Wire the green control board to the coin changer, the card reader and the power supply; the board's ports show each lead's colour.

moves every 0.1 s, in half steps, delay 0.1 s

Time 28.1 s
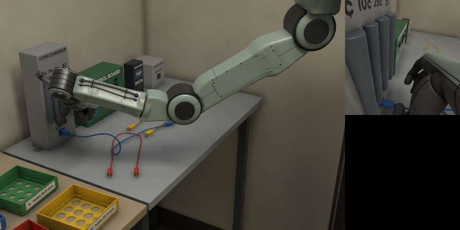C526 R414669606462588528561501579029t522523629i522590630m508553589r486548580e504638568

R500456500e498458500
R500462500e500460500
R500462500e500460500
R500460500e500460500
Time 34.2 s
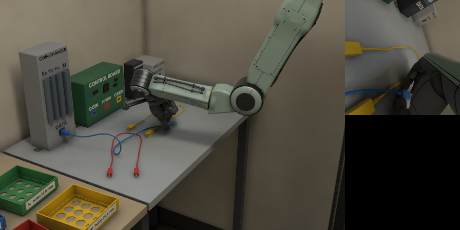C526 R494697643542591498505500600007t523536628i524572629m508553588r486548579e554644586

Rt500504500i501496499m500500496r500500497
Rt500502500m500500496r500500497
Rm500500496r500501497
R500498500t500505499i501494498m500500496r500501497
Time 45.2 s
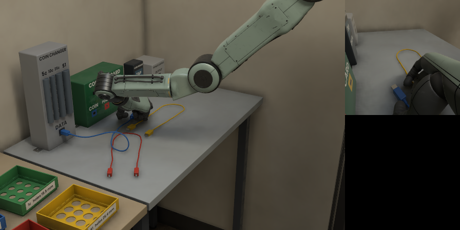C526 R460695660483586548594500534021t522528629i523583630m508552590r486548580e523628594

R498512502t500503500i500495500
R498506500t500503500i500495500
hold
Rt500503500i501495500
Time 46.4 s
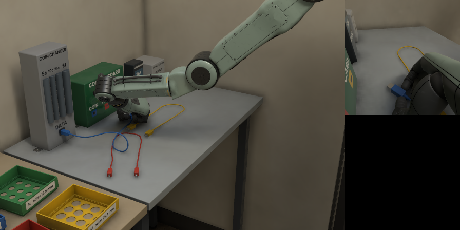C526 R460697660482586548594501534005t523536628i524569630m508552589r486548579e521626595

Rt500508498i501493497m500500496r500500496
Rt500504499i500495498m500500496r500500497
Rt501505499i501494498m500500496r500500497
R500498500t501508497i502492496m500500496r500501497
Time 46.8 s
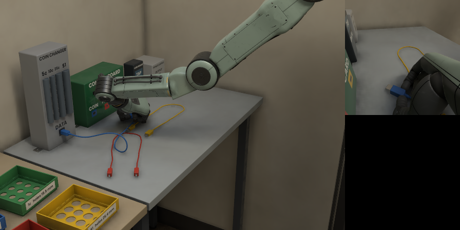C526 R460697660482586548594501534004t522538628i524569630m508552583r486548574e521626595

R500484500t502513495i503487494m500500496r500501497
R500470498500496500500t502514494i503487493m500500496r500501497
R499464488500486500500t501510497i501490495m500500496r500501497
R497468478502476498500t502510496i500489494m500501497r500501497
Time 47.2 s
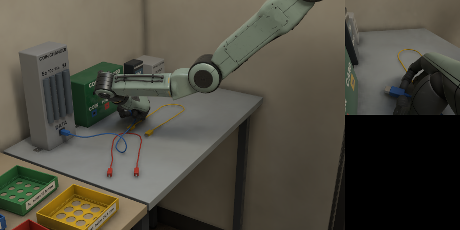C526 R460693660481586547593501536002t522539628i527568631m508552578r486550571e523628594

R484472467502464498500t502512495i500487493
R469478458502456500500t503514494i502485491m500502499r500501498
R465486454502452500500t503517492i502483489r500501499
R463494454502452498500t504519491i503481488
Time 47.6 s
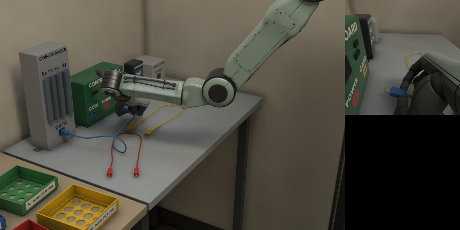C526 R455688652470586540579499561003t521539628i526569631m508554576r486551568e532637588

R459498454500452498500t504521489i503479486
R456500461500452500500t504518491i503481488
R456504469502458500500t504520490i504480486
R459508482502468500500i504479486
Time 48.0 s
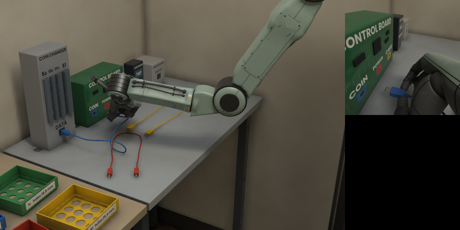C526 R445687642459587527552498585003t520539628i525569632m508554576r486551567e540643583

R464506500500482500500t504522489i504478486
R473502510
R484500509t505520490i504480487
Rt505516493i503483490m500500499r500501499
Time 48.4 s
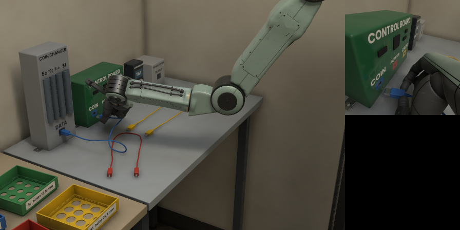C526 R438688642457587523542497590003t519540628i525568632m508554576r486551567e538642583

R502500500500500502500t504512495i502487492m500500498r500501498
Rt504511496i503488493m500500499r500501499
R500500500
Rm500500501r500500501
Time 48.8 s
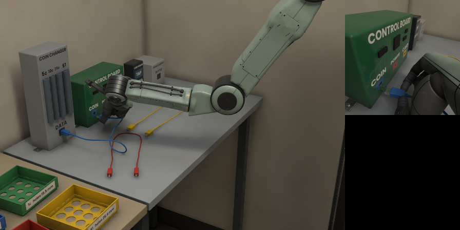C526 R438688642456587523543498590003t520539628i525568632m508554574r486552566e538642583

hold
hold
hold
hold
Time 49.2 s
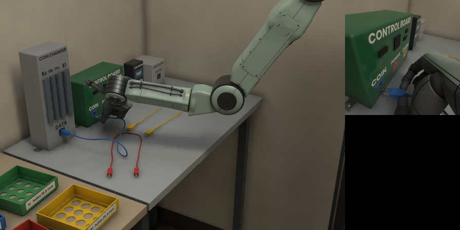C526 R438688642456587523543498590003t520540628i527568632m508554575r486552567e538641583

hold
hold
R496498500500516502500
R494496500500532506500
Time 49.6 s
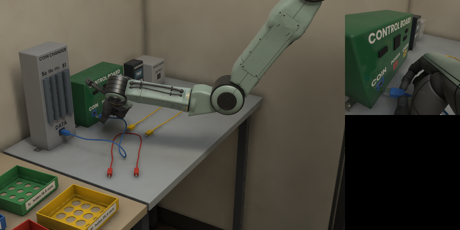C526 R438689642456587524544498590003t520540628i527568632m508554575r486552567e538641583

R492496500502532506500t503512495i500487492
R496500500502526502500t504514494i501485491
R498498500500516502500t503511496i501488493
hold
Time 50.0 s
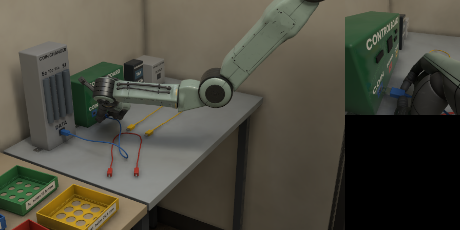C526 R437688642459585534562499578003t520539628i525568632m508554575r486552567e529636583

hold
hold
hold
hold
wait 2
